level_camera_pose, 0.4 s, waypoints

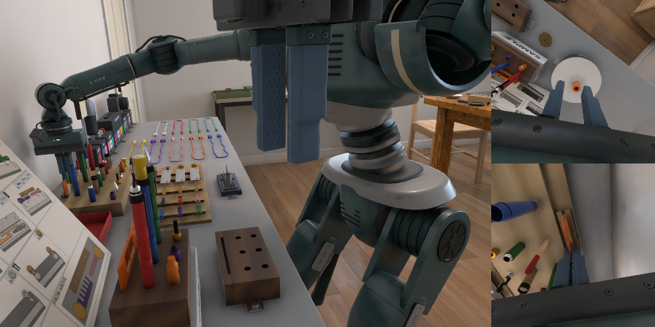R -463 298 876, 1 100 1, -98 1 -20, 2. L 26 63 250, -2 100 0, 50 1 -87, 27. Base. Camera 354, -1 30 95, 100 5 0
R384575469501600501402501480002 L506516313498600500550501413027 B500500500

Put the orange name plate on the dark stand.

R387555466501600501402501480000
